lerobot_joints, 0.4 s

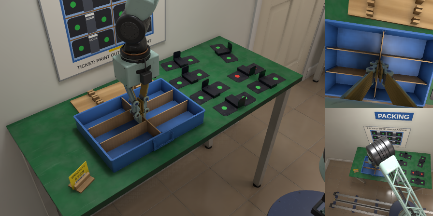R joints -42 49 106 0 25 43, 592 504 44, 0 0 -100, -3 -100 0, 2. Torso joints 154. Camera -104 962 758, 60 -48 -63, -63 -78 -1
{"j1.pos": -41.9, "j2.pos": 49.2, "j3.pos": 106.4, "j4.pos": 0.0, "j5.pos": 24.6, "j6.pos": 43.5, "grip.pos": 1, "t1.pos": 153.7}

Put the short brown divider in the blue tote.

{"j1.pos": -41.9, "j2.pos": 49.3, "j3.pos": 106.4, "j4.pos": 0.1, "j5.pos": 24.4, "j6.pos": 43.4, "grip.pos": 10, "t1.pos": 153.7}
